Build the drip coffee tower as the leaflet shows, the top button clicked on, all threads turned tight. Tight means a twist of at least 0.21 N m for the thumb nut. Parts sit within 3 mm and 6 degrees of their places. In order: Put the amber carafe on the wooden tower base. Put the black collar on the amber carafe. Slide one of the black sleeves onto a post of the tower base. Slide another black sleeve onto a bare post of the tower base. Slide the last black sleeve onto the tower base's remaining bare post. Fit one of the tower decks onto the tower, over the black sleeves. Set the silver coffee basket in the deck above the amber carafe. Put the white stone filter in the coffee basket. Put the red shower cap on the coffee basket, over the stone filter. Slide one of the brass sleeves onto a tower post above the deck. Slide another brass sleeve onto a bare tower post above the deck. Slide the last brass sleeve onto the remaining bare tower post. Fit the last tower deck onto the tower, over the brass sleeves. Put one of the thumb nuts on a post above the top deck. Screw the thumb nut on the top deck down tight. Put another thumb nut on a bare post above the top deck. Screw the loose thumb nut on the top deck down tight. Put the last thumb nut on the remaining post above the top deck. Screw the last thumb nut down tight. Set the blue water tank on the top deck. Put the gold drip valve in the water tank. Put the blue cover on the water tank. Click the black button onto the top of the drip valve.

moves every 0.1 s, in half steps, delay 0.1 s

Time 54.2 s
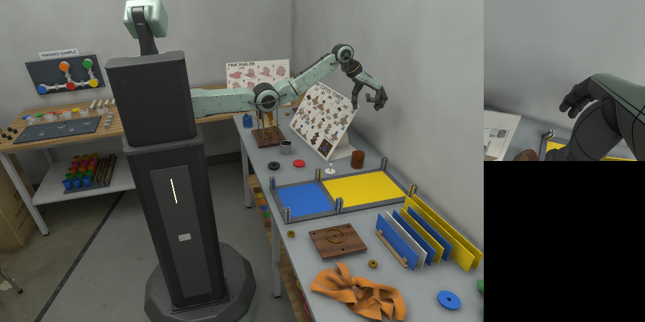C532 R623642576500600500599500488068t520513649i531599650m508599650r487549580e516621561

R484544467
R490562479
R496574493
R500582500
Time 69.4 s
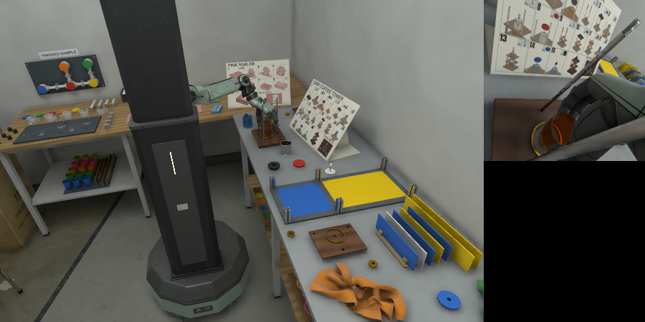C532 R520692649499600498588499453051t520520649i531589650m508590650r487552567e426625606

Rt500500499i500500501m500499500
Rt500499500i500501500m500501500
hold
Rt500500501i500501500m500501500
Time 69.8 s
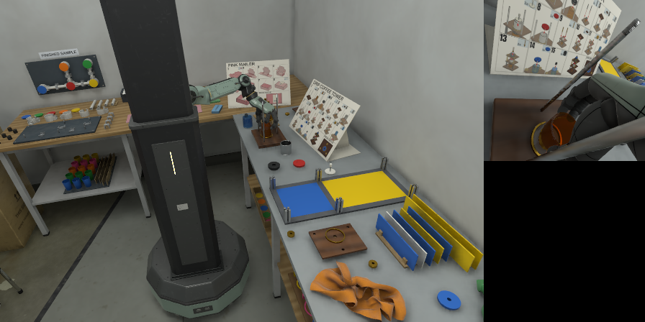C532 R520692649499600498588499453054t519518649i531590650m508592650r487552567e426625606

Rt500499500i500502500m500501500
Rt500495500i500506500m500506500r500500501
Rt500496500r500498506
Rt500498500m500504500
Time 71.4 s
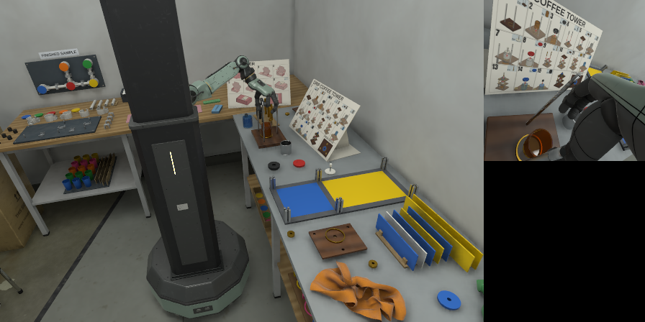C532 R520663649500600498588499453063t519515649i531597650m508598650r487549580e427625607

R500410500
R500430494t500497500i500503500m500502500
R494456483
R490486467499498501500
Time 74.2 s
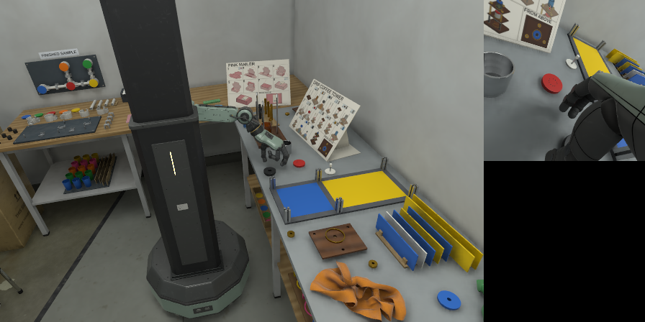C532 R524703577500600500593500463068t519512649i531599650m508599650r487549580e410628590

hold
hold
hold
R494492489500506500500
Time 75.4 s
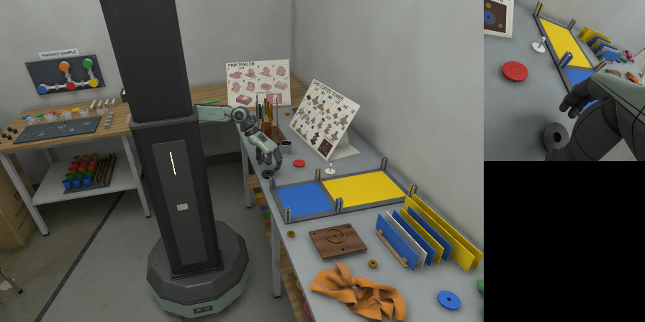C532 R516701562500600500580500440068t519512649i531599650m508599650r487549580e406628590

R497520497
hold
hold
hold
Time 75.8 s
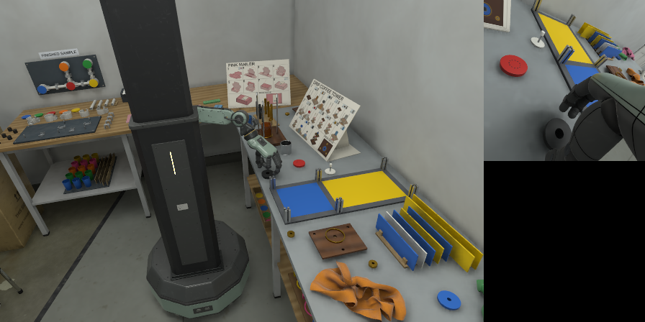C532 R516703562500600500580500440068t519512649i531599650m508599650r487549580e406628590

R501502499
R500506494
R499508493
R499508496
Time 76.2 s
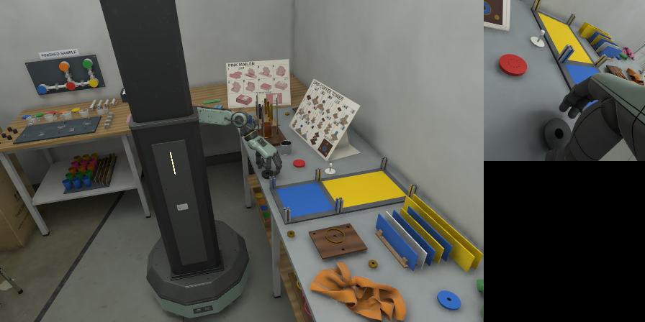C532 R516704561500600500580500440068t519512649i531599650m508599650r487549580e406628590

R500510497499500501500
R500510497
R499510499
R500508500
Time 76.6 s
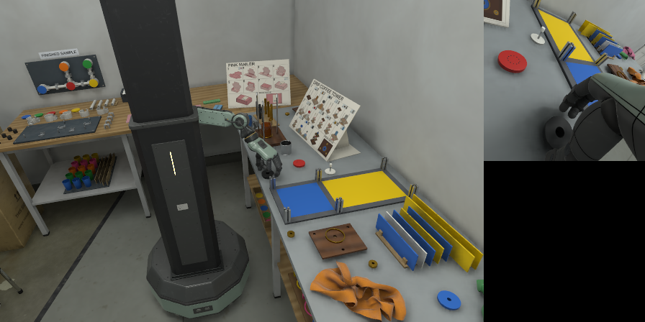C532 R516707561500600500580500440068t519512649i531599650m508599650r487549580e407628590

R500506500
R500506500
R497506500
R499506501
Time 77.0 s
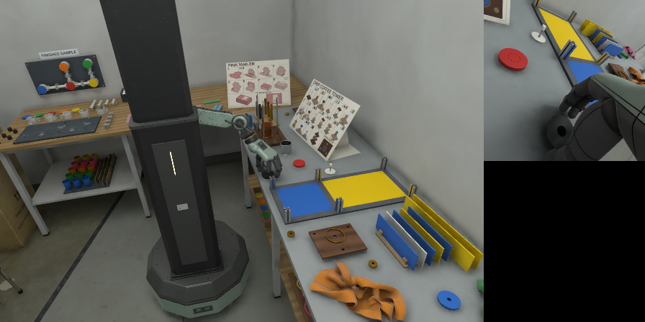C532 R516708561500600500580500440068t519512649i531599650m508599650r487549580e407628590

R500506500
R500506500
R500504500
R500504500
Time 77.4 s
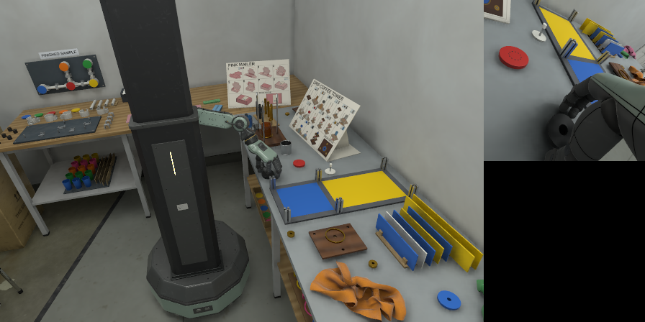C532 R516709561500600500580500440068t519512649i531599650m508599650r487549580e408628590

hold
R500500500
hold
Rt500501500i500499500m500499500
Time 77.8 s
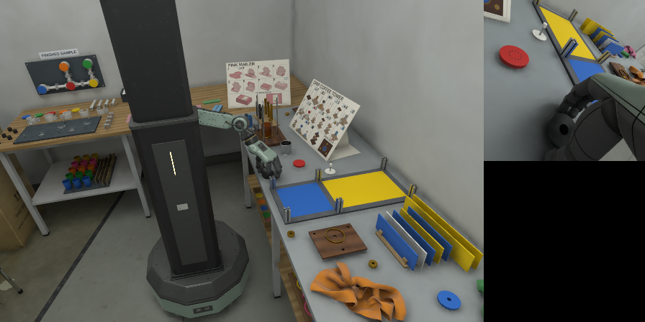C532 R516709561500600500580500440068t519512649i531599650m508599650r487549580e408628590

R500498500t500504500i500495500m500495500
Rt500505500
R500498500i500495500m500495500
Rt500504500i500495500m500495500
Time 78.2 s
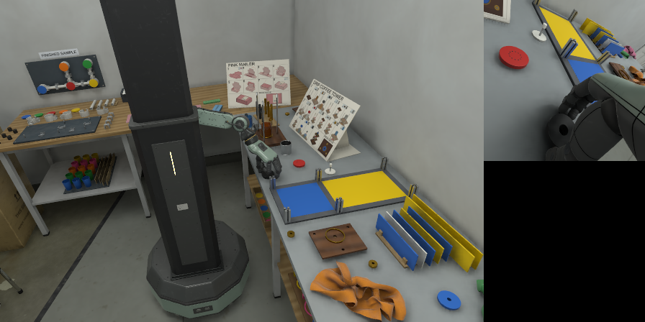C532 R516709561500600500580500440059t519517649i531595650m508594650r487549580e408628590

Rt500504500i500495500m500495500
Rt500504500i500495500m500495500
Rt500499500i500495500m500499500
Ri500495500
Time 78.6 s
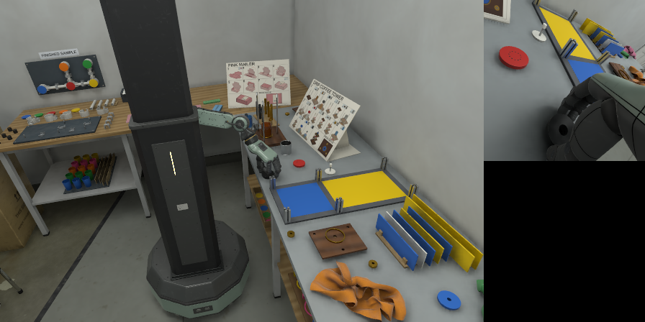C532 R516709561500600500580500440052t519518649i531589650m508590650r487549580e408628590

Ri500499500
Rt500507499i500499500m500497499r500500499
Rt501513498i499498499m500495498r500500497
Rt501516498i499495499m500493498r500500496
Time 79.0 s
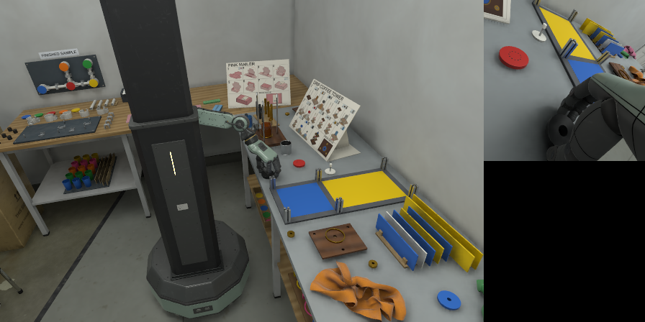C532 R516709561500600500580500440050t519519649i531588650m508590650r487549579e408628590

R500498500i499494499
R500486500i499493499m500492499r500500497
R501472501r500500497
R514462514r500500497
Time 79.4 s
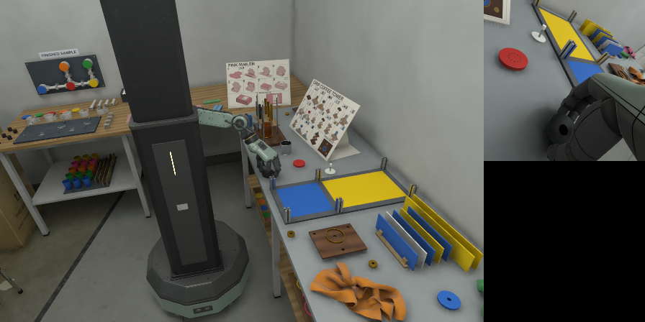C532 R516706561500600500580500440049t520520649i531588650m508589650r487549574e407628590

R530458530m500493498r500501497
R544450547500498500500r500501497
R552444561500496500500
R554440571500496500500r500501497
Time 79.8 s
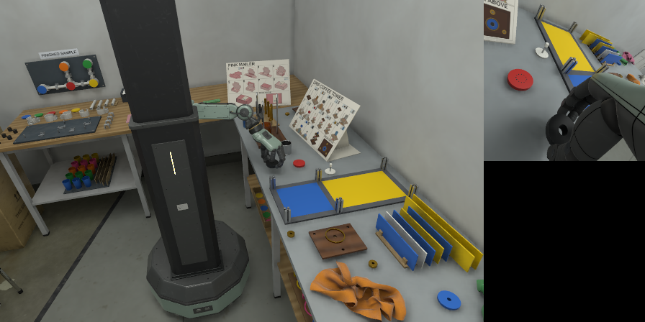C532 R525695570500600499581499441049t520520649i530587650m508589650r487550571e412628590

R548440573501496501500
R541438578501496501500
R535436581500496500500r500501498
R528436582500496500500
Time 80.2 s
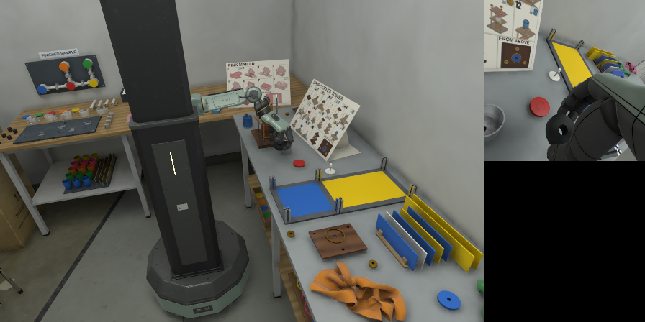C532 R534682587500600499582499443049t520520649i530587650m508589650r487551568e421627592

R523438585503496500500
R516438586503496500500
R510436586501496501500
R502436586501496501500
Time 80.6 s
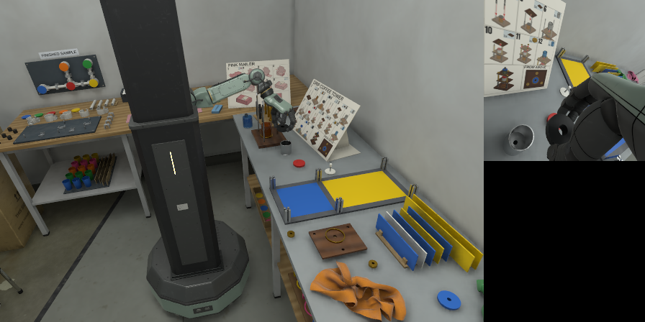C532 R538668606500600499584500445049t520520649i530587650m508589650r487551567e428626596

R497436588500494500500
R490438586
R483440585501496501500
R473442583501494501500
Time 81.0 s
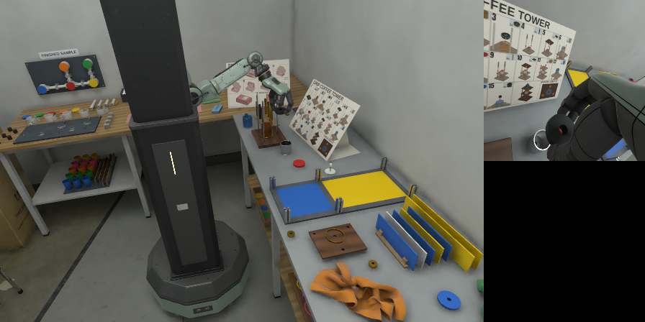C532 R536654625501600499585499448049t520520649i530587650m508589650r487551567e433624603

R465444583
R458454579501496501500
R451468572501494501500
R453496558
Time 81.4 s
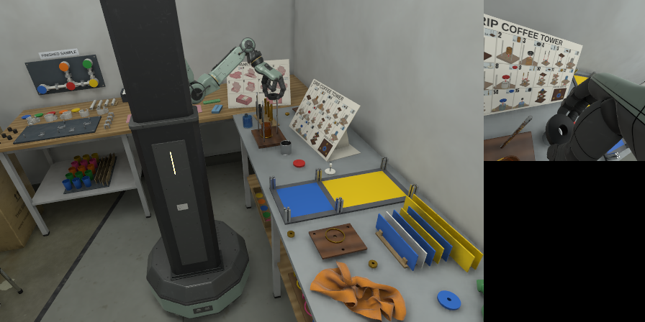C532 R526644643500600499587499451049t520520649i530587650m508589650r487551567e434623609

R460522542500496503500
R475552523
R490572507
R499584501
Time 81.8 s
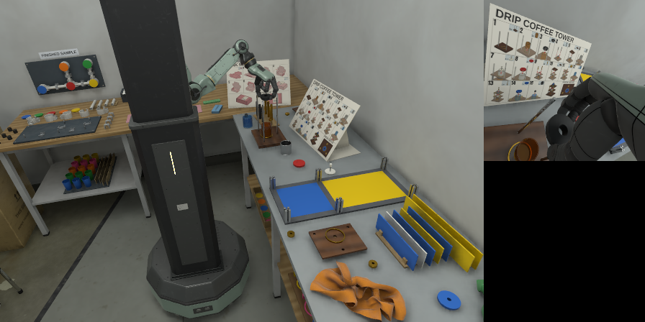C532 R521654649499600499588500453049t520520649i530587650m508589650r487551567e429624608

R500586500501500499500
R499586499t499513498i500494499
R499584499
R499572499
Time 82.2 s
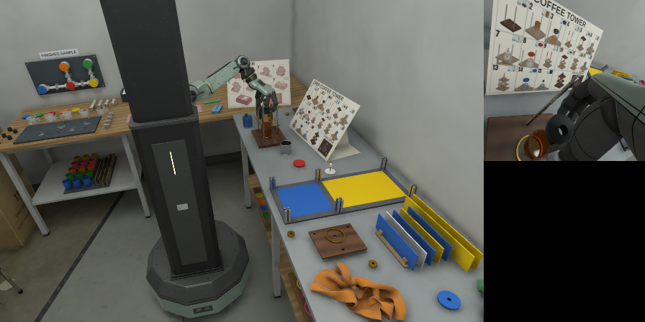C532 R521673649499600499588500453049t519520649i531587650m508589650r487551567e426625606

R501554499
R501536499
R500522500
R500510500
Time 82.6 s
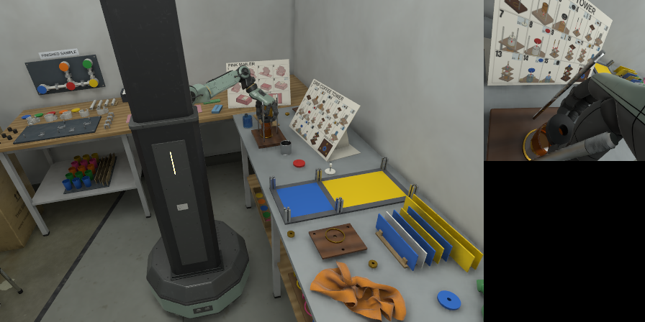C532 R521682649500600499588500453049t518520649i531587650m508589650r487551567e425626605

hold
R500500500
Rt502513498
hold
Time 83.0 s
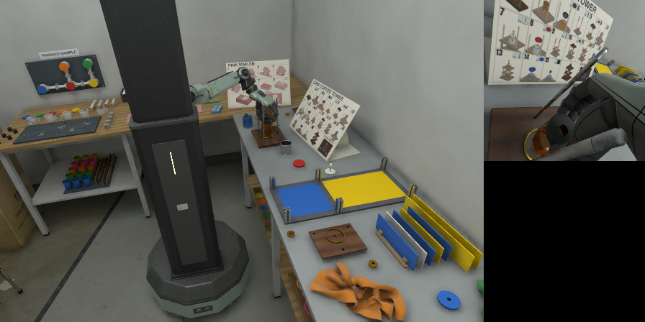C532 R521683649500600499588500453049t519520649i531587650m508589650r487551567e425626605

R499506501
R496514501503500500500
R497516500
R500512500
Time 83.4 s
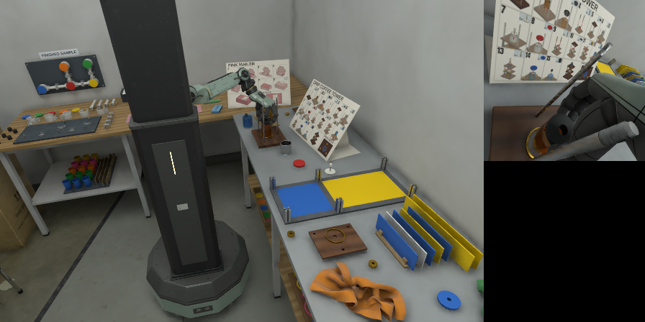C532 R520685649500600501588500453049t520520649i531587650m508589650r487551567e425626605

R500510500
R500510500
R499510501
R499510501
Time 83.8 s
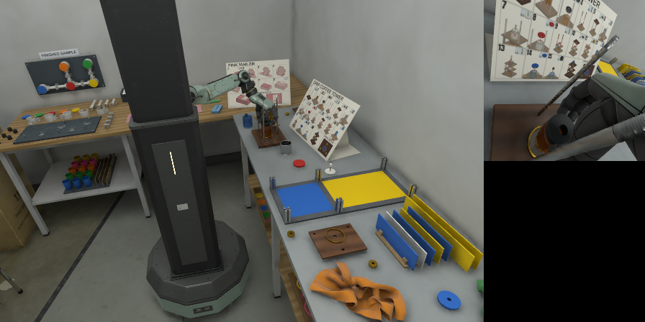C532 R520687649500600501588500453049t520520648i531587650m508589650r487551567e425626605

hold
hold
R503502500497500503500
R503498500
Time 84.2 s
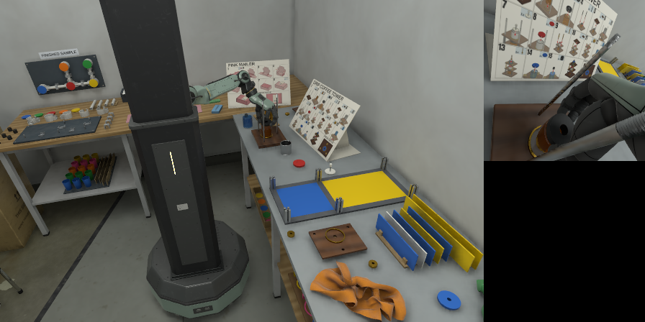C532 R520687649499600500588501453049t519521648i531587650m508589650r487551567e426626605

R501498501
R497500503497500500500
hold
R496500501
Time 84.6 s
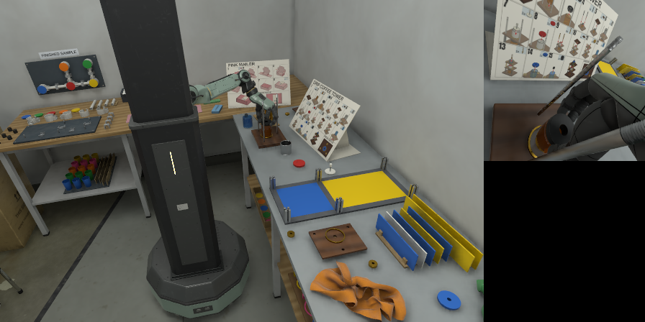C532 R520687649499600499588500453049t519521648i531587650m508589650r487551567e426625606

R496502499
R497502497
R499502496
R500502494
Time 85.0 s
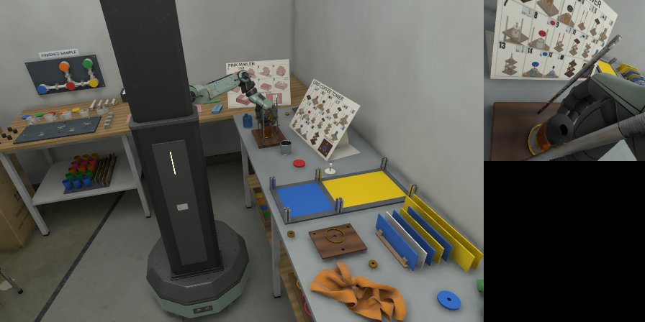C532 R520687649499600499588500453049t520521648i531587650m508589650r487551567e425626605

R501500496
R504498499
R506500500
R504500501
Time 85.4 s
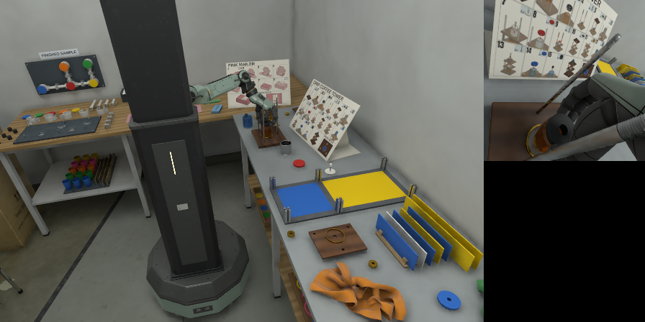C532 R520687648499600499588500453049t520520648i531587650m508589650r487551567e426626605

R503500503
R501500504
R497502503
R494504500
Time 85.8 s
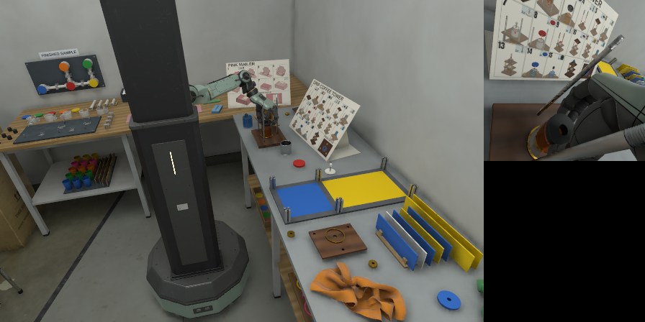C532 R521688649499600499588500453049t520521648i531587650m508589650r487551567e426625606

R496504499
R500504500
R500504500
hold
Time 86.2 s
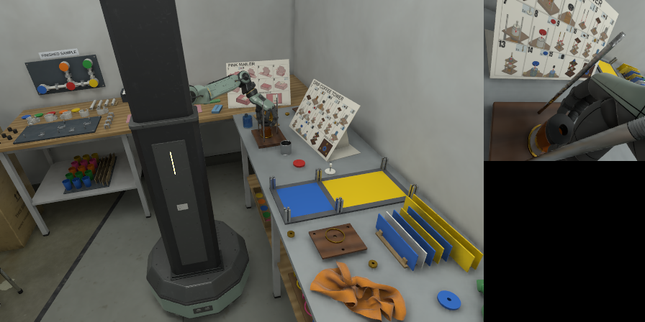C532 R520688649499600499588500453049t520520648i531587650m508589650r487551567e426625606

hold
Rt500506499i499497499m500496499
Rt499500500i500499500m500499500
Rt500499500i500501500m500501500
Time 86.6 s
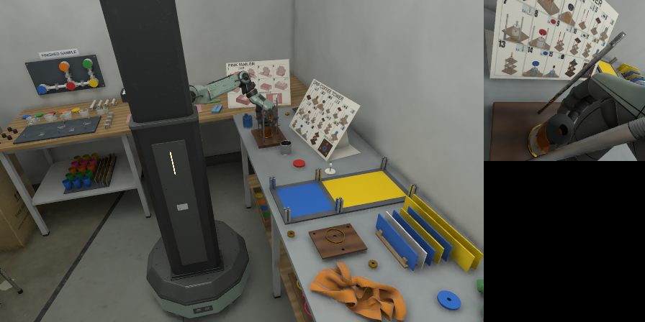C532 R520688649499600499588500453050t519519648i531588650m508589650r487551567e426626605

hold
Rt501500500i500501500m500501500
Rt500499500i500502500m500501500
Rt500495500i500506500m500506500r500500501
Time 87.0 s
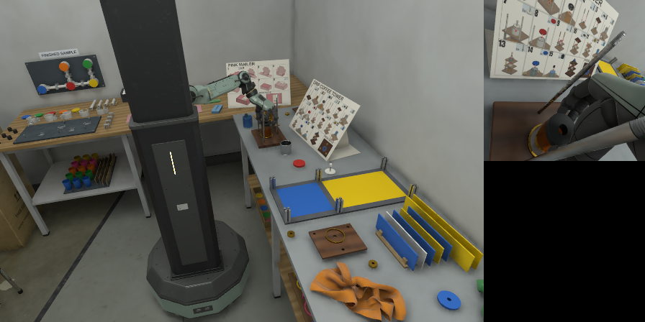C532 R520688649499600498588500453053t520518648i532590650m508591650r487551567e426626605

Rt500494500i499510500m500508500r500498506
Rt500497500i499507500m500505500r500497508
Ri500503500r500497508
Rt500501500r500499507
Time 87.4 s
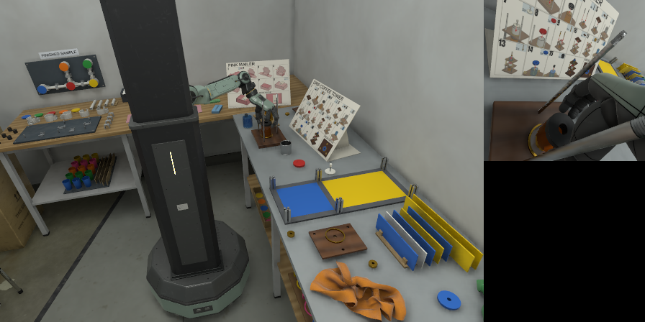C532 R520689649499600499588500453065t520514648i531598650m508597650r487548575e426626605

R500498500t500501500i500499500
R500490500
R500478500
R500462500r500500501
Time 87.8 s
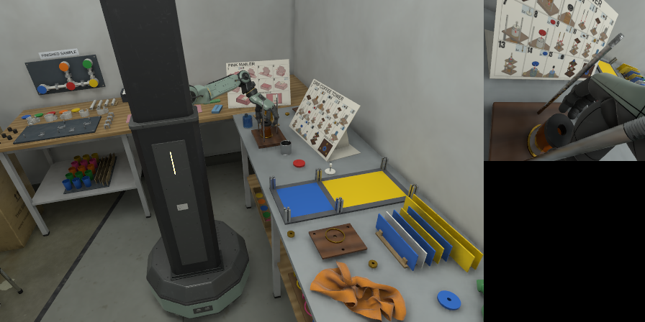C532 R520686649499600499588500453064t520515648i531597650m508597650r487548579e426626605

R499444501
R500428500
R500414500
R500408500
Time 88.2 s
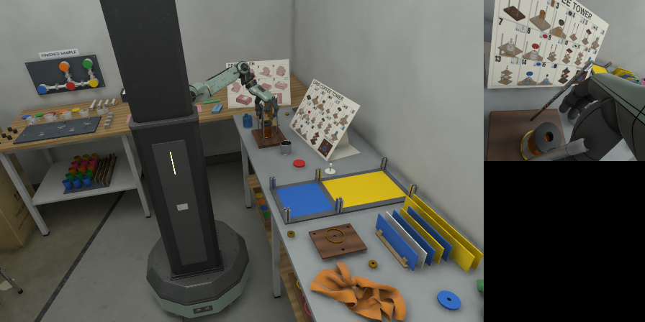C532 R520671649499600499588500453063t520515648i531597650m508597650r487548580e426625606

R500406500
R500412500
R501422501
R501438501
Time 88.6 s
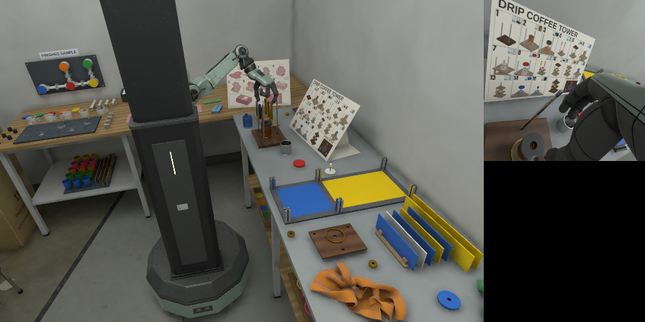C532 R520652649499600499588500453063t520515648i531597650m508597650r487548580e430624609

R500456500
R500474500
hold
hold
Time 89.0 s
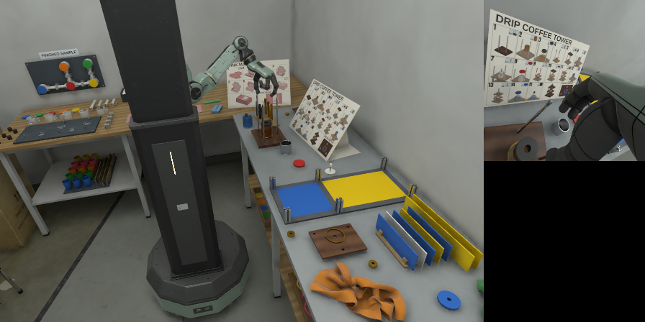C532 R520645649499600499588500453063t520515648i531597650m508597650r487548580e432623610

hold
Ri500501500m500499500
Rt500494501i498508501m499486494
Rt500484501i494518501m499465475
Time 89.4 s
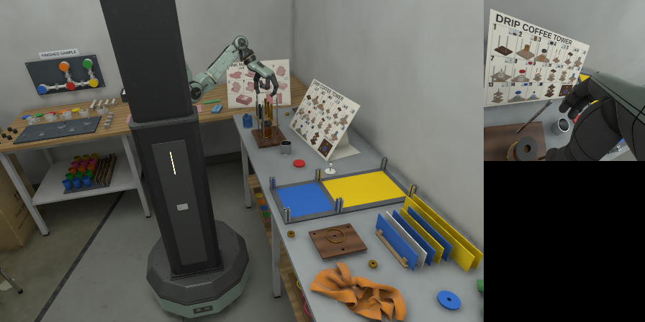C532 R520645649499600499588500453064t520513649i530599650m507593649r487548580e432623610

Rt500477500i493521500m500459453
Rt500479498i492519497m501472450
Ri494510497m501489471
Rm501497489
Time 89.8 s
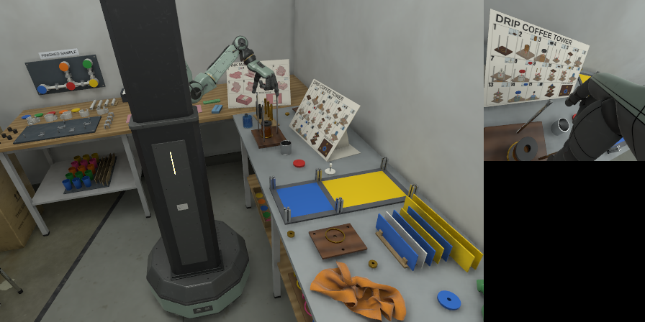C532 R520645649499600499588500453080t519489648i521624649m508552595r487548580e432623610

Rm500500495
Rm500501495
hold
hold
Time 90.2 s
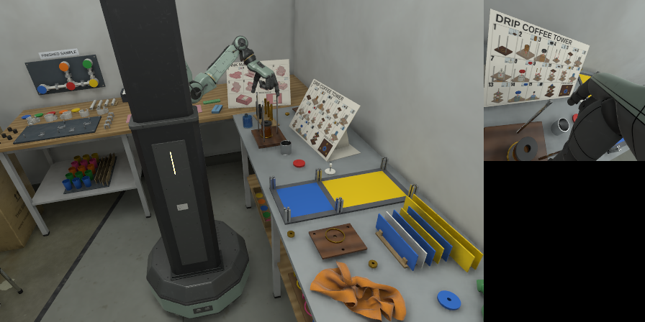C532 R520645649499600499588500453082t519487647i520625648m508552590r487548580e432623610

hold
hold
R490492510503500497500t500507501i500491502
R479484524506498497500t500510501i500488502
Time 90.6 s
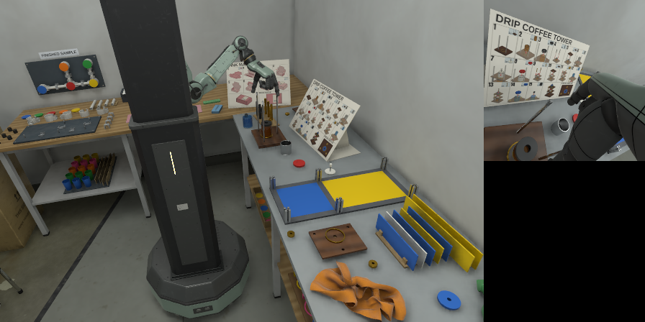C532 R519645650500600500588500453080t520489648i520623649m508553590r487548580e431624610

R469480540508496494500t500512501i500486501
R463482551511496491500t500511500i500489500
R463492559511496491500t500511500i500490500
R470502564513496493500t500511500i500490500
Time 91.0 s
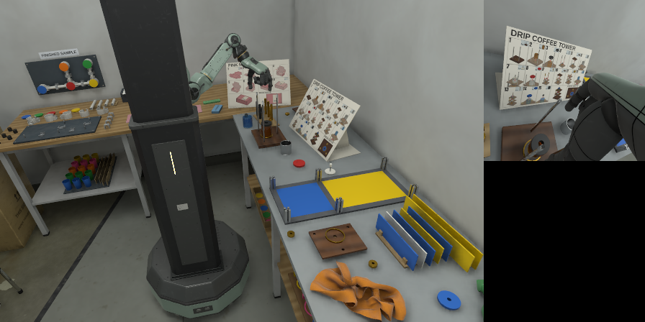C532 R512641661505600507589498455056t520504649i520606650m508553590r487548580e427624611

R479516564513496493500t500511500i500489500
R485526564513496493500t500511500i500489500
R492532562513496496500t500510500i500489500
R497538559513496496500t500510500i500489500
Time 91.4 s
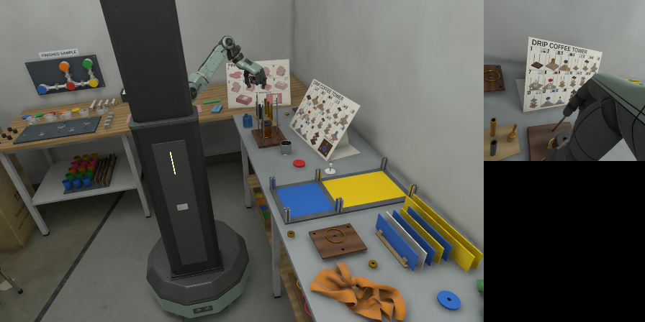C532 R509646675510598516591498458036t520517649i520592650m508552589r487548580e425624613

R500542557511496494500t500510500i500489500
R501546555510496496500t500510500i500495500
R504548552511498497500t500508500i500495500
R506548551510498499500t501510498i502487497m500500499r500500499
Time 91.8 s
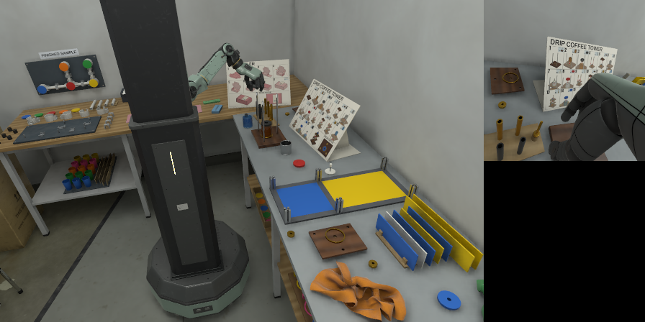C532 R510656688512596523591498459020t519529649i520584650m508552589r487548580e425624615

R506548551508498497500t500499500i500499500m500500501r500501500
R507550549508498497500t499500500i500501500m500500501r500501500
R509552548508498497500t500512497i501490497m500500499r500500499
R510550549508498497500t500500501i500501500m500500499r500499500
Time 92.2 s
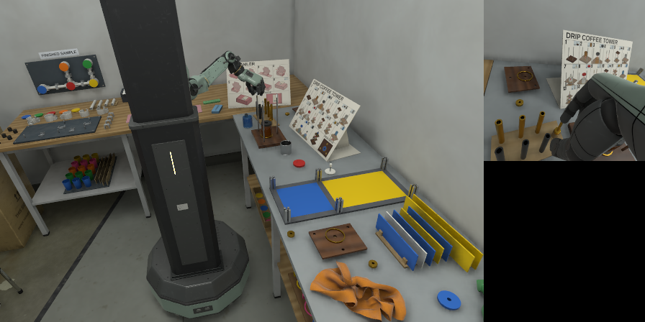C532 R511667699513595529592499461013t519533648i521577649m508552590r487549579e427622619

R509552548507498499500t500498501i499504501m500501500
R509552545507498499500m500500501r500500501
R509546534507498499500
R507536521
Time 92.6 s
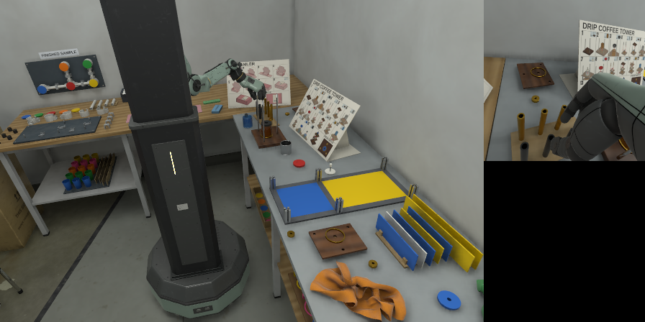C532 R513679709514593534593500462016t519532649i520581650m508553590r487548580e429620625

R503528508
R501518501
R501510499
hold
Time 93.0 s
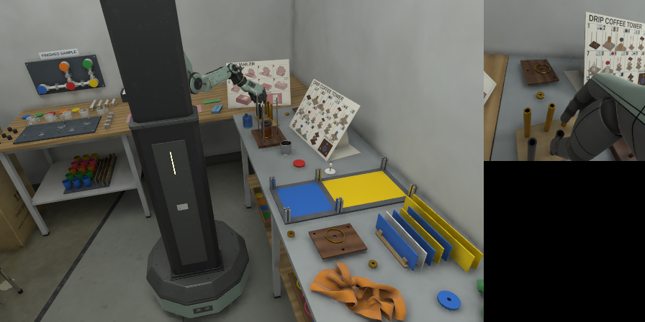C532 R513683710514593534593500462016t519531649i520581650m508552590r487548580e430619626

R500500500
hold
hold
R500508500
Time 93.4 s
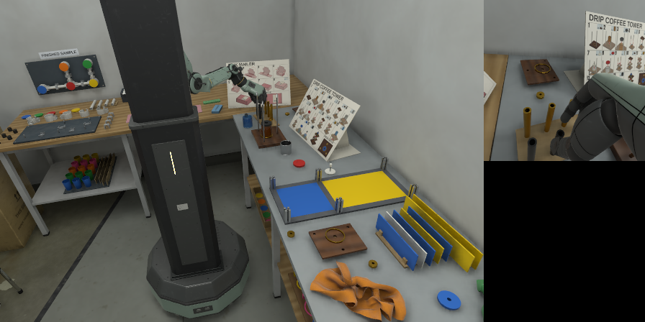C532 R513683710514593534593500462016t519531649i520581650m508552590r487548580e430619626

R500520497
R500526497
R500526497t500503500i500499500
R501520499t500507500i500496500
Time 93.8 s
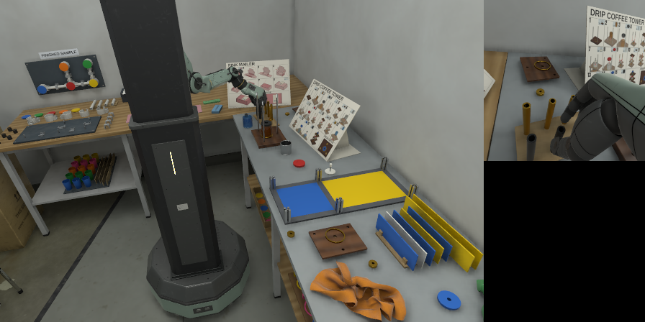C532 R513688710514593534593500462016t519532649i520581650m508552590r487548580e431619627

R500514500
Rt500506500i500495500
Rt500505500i500495500
Rt500505500i500495500
